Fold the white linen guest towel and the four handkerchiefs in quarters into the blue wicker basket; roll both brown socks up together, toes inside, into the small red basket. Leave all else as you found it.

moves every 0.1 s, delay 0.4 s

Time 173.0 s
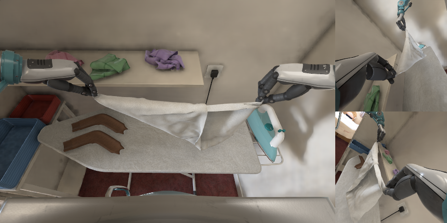C555 R567574314475596516419470551000t515538623i521548625m505540621e639526237 L450574317526595514416530455000t515446622i521440625m505461620e371547248 E500554

hold
hold
hold
hold
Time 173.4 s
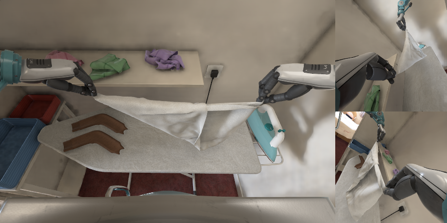C555 R567574314475596516419471551000t515538623i521548625m505540621e639526237 L449574317526595514416530455000t515446622i521440625m505461620e371547248 E500554

hold
hold
hold
R497505501500499500500 L501497500
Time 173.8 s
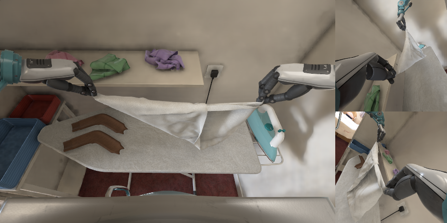C555 R567574314475596516419471551000t515538623i521548625m505540621e639526237 L449574317526595514416530455000t515446622i521440625m505461620e371547248 E500554

R493511502500498500500 L503494499500501500500
R491518503499498499500 L505491499500502500500
R488523505 L506489499500503500500
R484528507500498499500 L507487499500504500500
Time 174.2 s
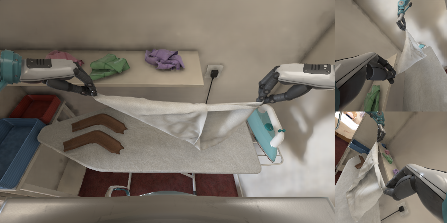C555 R567574314475596516419471551000t515538623i521548625m505540621e639526237 L449574317526595514416530455000t515446622i521440625m505461620e371547248 E500554

R480530507500497498500 L508485498500505500500
R478531507499497498500 L509485497500505500500
R478531507499497498500 L509485496500504500500
R478530506499497498500 L509486495500504500500
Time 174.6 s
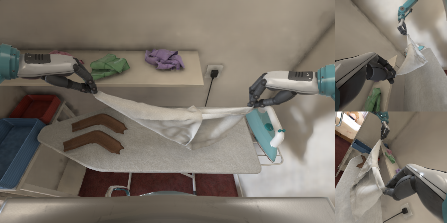C555 R563582315475596514417472549000t515538623i521548625m505540621e638546241 L451570317527595514415530458000t515446622i521440625m505461620e371549250 E500554

R477529506500497499500 L510486495500505500500
R476528507500497499500 L510486495499505500500
R476527507499497498500 L510487495499504500500
R475526507499497498500 L510488495500504500500
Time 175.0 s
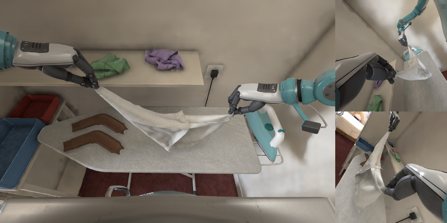C555 R555593318477597512415474546000t515538623i521548625m505540621e632564249 L455565316527595512412530463000t515446622i521440625m505461620e374551256 E500554

R475524507500497499500 L510488494500505500500
R474523507500497499500 L510489493500505499500
R474523507500497498500 L510490493500504499500
R474522506500498499500 L510490493500504500500
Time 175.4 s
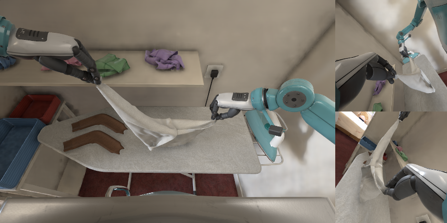C555 R544608321479597510412477541000t515538623i521548625m505540621e623576256 L459558313528596509409529469000t515446622i521440625m505461620e376552262 E500554

R473520506500498500500 L511490493500504500500
R472520507 L511491492500504500500
R471520507 L511492492500504500500
R470519507501500501500 L511491491500503500500
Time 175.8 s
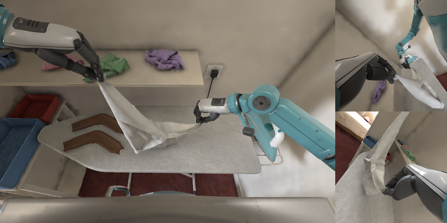C555 R533618324481598508409479537000t515538623i521548625m506540621e613584262 L464553310529595508408530476000t515446622i521440625m505461620e379552267 E500554

R470518507501499501500 L511492489500503500500
R469517506 L511492488500504500500
R468517507501500501500 L512492488500504499500
R468517507 L512493487500504499500
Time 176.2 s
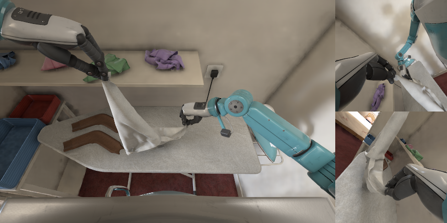C555 R522626327481598507409480535000t515538623i521548625m506540621e602590267 L468550308529596506406529481000t515446622i521440625m505461620e382551272 E500554

R467515507501499502500 L512493486500503500500
R466514507 L512494486500503500500
R466513507 L512494486500504500500
R468512506 L511495487
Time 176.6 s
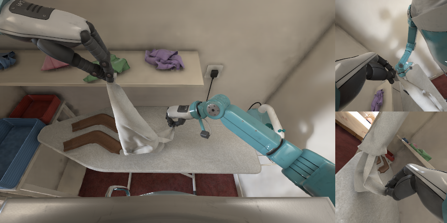C555 R507635330480598508409478534000t515538623i521548625m506540621e590595271 L474546302529596504405529486000t515446622i521440625m505461620e385550277 E500554

R472509505501500501500 L509496489500503499500
R479507504 L507497491
R486505502 L505498493500502500500
R493502501500499500500 L503499496
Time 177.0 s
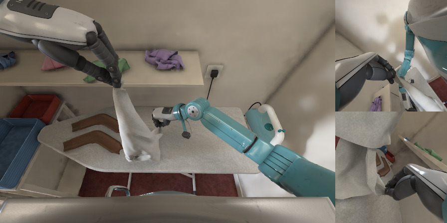C555 R494641333478597508409476533000t515538623i521548625m506540621e577596274 L478543297529596503405529491000t515446622i521440625m505461620e388549281 E500554

hold
hold
R500500500
hold
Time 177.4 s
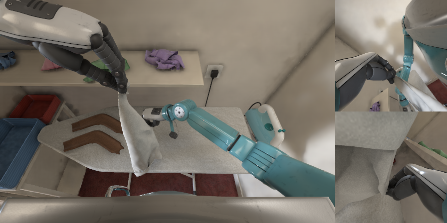C555 R483645335477597508409476533000t515538623i521548625m506540621e568596277 L482542292530595502405530494000t515446622i521440625m505461620e390548284 E500554

hold
hold
hold
hold
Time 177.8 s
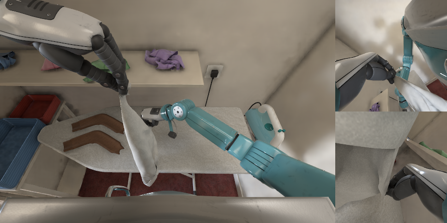C555 R482645335477597508408476532000t515538623i521548625m506540621e567596277 L482541291529596502405529495000t515446622i521440625m505461620e390548284 E500554

hold
hold
hold
hold
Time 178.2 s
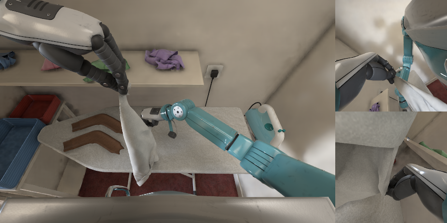C555 R482645335477597508409476532000t515538623i521548625m506540621e567596277 L482541291529596502405529495000t515446622i521440625m505461620e390548284 E500554

hold
hold
hold
hold
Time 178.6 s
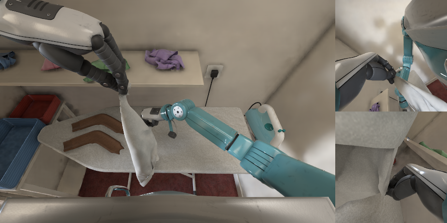C555 R482645335477597508409476532000t515538623i521548625m506540621e567596277 L482541291529596502405529495000t515446622i521440625m505461620e390548284 E500554

hold
R500499499501500502500 L500499504500501500500
R500499499501500503500 L501498509500504500500
R501498498501500504500 L501496514500507501500
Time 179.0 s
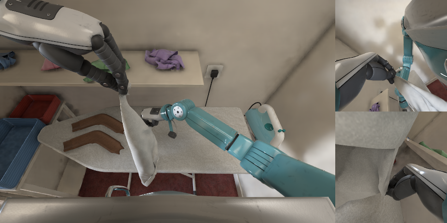C555 R482645335477597508409476532000t515538623i521548625m506540621e567596277 L482541291529596502405529495000t515446622i521440625m505461620e390548284 E500554

R500497498502500505500 L501494518500509501500
R500498497502499507500 L501493522500510501500
R500497496502499508500 L501492525500512501500
R501497496503499508500 L501492526500513501500
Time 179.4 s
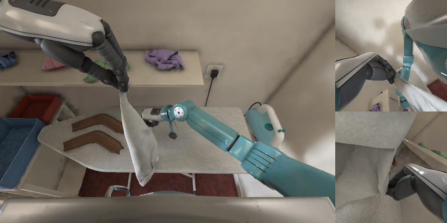C555 R482645335475596509409473532000t515538623i521548625m506540621e568596276 L483541293530596501405530497000t515446622i521440625m505461620e391548285 E500554

R500497495503499508500 L501492526501512501500
R500497496502499508500 L501492526501512501500
R500497496502499508500 L501492526501513501500
R501497496503499508500 L502492526501513501500
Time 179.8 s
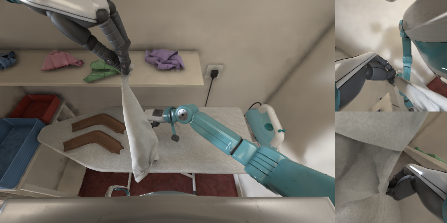C555 R481644334466593511412464530000t515538623i521548625m505540621e570598274 L483538302528596496405528512000t515446622i521440625m505461620e399548291 E500554

R501497496503499508500 L502492526501512502500
R500497495502499508500 L502492525500512502500
R500497496502500508500 L501493525500512501500e522476509
R500497496502500507500 L501493523501511501500e519473506
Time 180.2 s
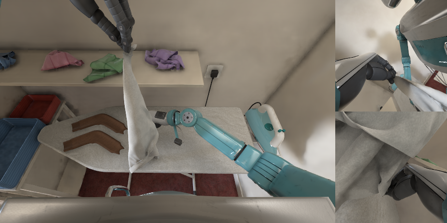C555 R481642332455588514416452527000t515538623i521548625m505540621e572600270 L483535314526596492409527531000t515446622i521440625m505461620e409544299 E500554

R500498497502499506500 L500493520501509501500e518473505
R500498498502499505500 L501495515501507501500e516479503
R500499498501500504500 L501497510501505501500e513486502
L500498505e507493501
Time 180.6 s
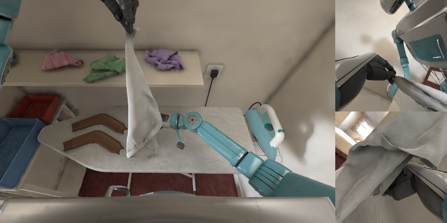C555 R481640330444581517423442525000t515538623i521548625m505540621e572603265 L484532325522597487416526548000t515446622i521440625m505461620e420536304 E500554

Le501497500
hold
L500500500500500500500
hold
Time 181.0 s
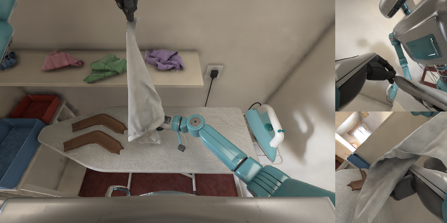C555 R481640329439577519427436522000t515538623i521548625m505540621e570604262 L484530331520597485421525557000t515446622i521440625m505461620e427527306 E500554

hold
hold
hold
hold
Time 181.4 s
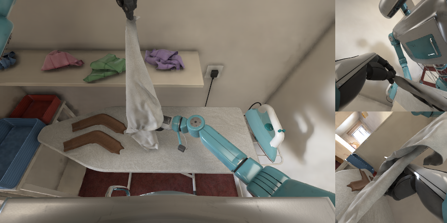C555 R481639329438576519427435523000t515538623i521548625m505540621e571604262 L484529332520597485422524558000t515446622i521440625m505461621e428526306 E500554

hold
hold
hold
hold
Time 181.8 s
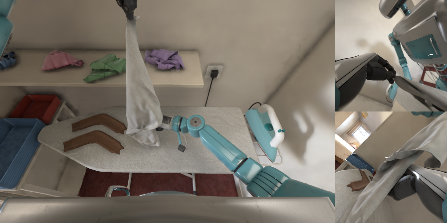C555 R481639329438576519427435523000t515538623i521548625m505540621e571604262 L484529332520597485422524558000t515446622i521440625m505461621e428526306 E500554

hold
hold
hold
hold
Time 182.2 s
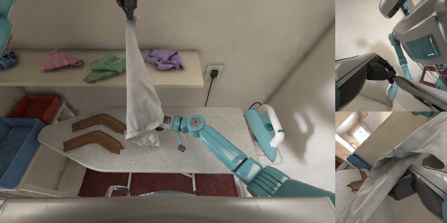C555 R481639329438576519427435523000t515538623i521548625m505540621e571604262 L484529332520597485422524558000t515446622i521440625m505461621e428526306 E500554

hold
hold
hold
hold
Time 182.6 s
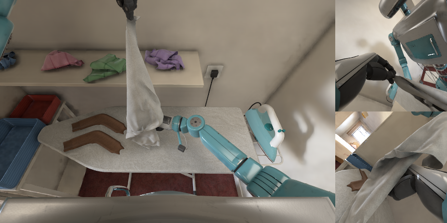C555 R481639329438576519427435523000t515538623i521548625m505540621e571604262 L484529332520597485422524558000t515446622i521440625m505461621e428526306 E500554

hold
hold
hold
hold
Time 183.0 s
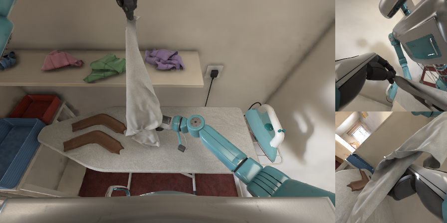C555 R481639329438576519427435523000t515538623i521548625m505540621e571604262 L484529332520597485422524558000t515446622i521440625m505461621e428526306 E500554

hold
hold
R497500500 L504500498
R495500501 L509501495
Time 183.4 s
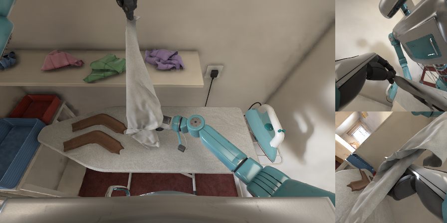C555 R481639329438576519427435523000t515538623i521548625m505540621e571604262 L484529332520597485422524558000t515446622i521440625m505461621e428526306 E500554

R492500502 L514502491
R490501503 L518502488
R488501504 L522503486
R487501504 L524505484
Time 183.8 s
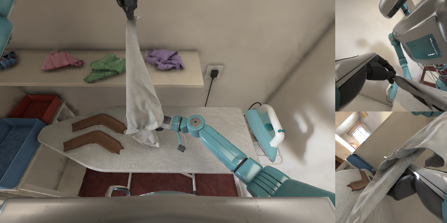C555 R480639329438576519427435523000t515538623i521548625m505540621e570604262 L484529331519597485422524558000t515446622i521440625m505461621e428527306 E500554

R488502504 L523506482500500499500e502506501
R489502504501499499500 L521506482e500507500
R490502504 L518507482e500508500
R493503505 L515508482
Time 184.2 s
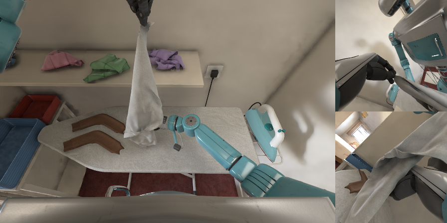C555 R476640330438576519427435523000t515538623i521548625m505540621e566604264 L492530327519597486422524558000t515446622i521440625m505461621e429529306 E500554

R495503505 L512508481
R497503505 L510509481
R498502505 L507510481499498499500
R499503505 L504510481499496499500
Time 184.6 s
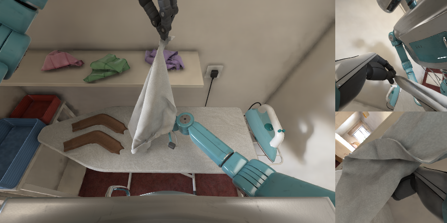C555 R471641332438576519427436521000t515538623i521548625m505540621e561602266 L501533319520597486422524558000t515446622i521440625m505461621e430532307 E500554

R500504505 L502511480500494500500
R500504505e499497507 L502513480500493500500
R501504506e500496508 L502515479499493500500e484509495
R503505506e499496508 L502516479499493500500
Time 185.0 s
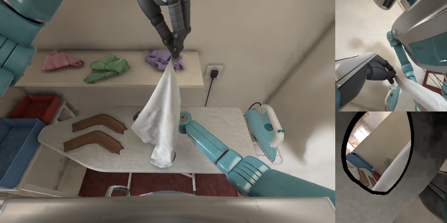C555 R469642334438576519427435521000t515538623i521548625m505540621e557601268 L506538310520597486421525557000t515446622i521440625m505461620e428537306 E500554

R503505506e497495507 L501517479500493500500
R503505506e497495507 L501518479500494500500
R503504505e498496506 L501517480500494499500
R504504505e499497505 L500515482500495499500
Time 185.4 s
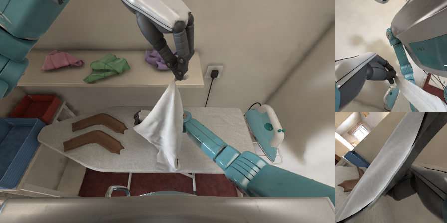C555 R470644337438577519427436521000t515538623i521548625m505540621e556600271 L507543302521597488416525549000t515446622i521440625m505461620e422541304 E500554

R503504504e500497505 L499511487500496500500
R502503503e500497504 L500508491500497500500
R502501502e500498502 L500504495
hold
